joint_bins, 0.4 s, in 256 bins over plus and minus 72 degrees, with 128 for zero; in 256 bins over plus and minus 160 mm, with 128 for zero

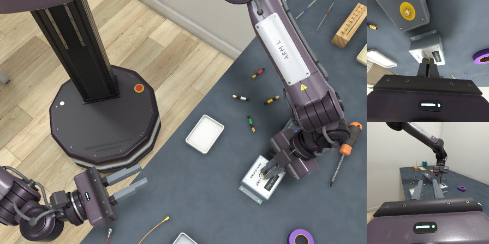R joints 69 6 -109 45 29 62 -98, 554 169 196, -25 97 0, 96 25 12, 24. L joints 87 46 -136 37 -37 61 31, 578 479 57, 12 -46 -88, 97 26 0, 7. Torso joints 753. Camera 736 222 869, -38 9 -92, 22 97 0

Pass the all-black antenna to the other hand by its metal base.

128 128 128 128 128 128 128 56 127 127 127 126 128 130 128 40 128
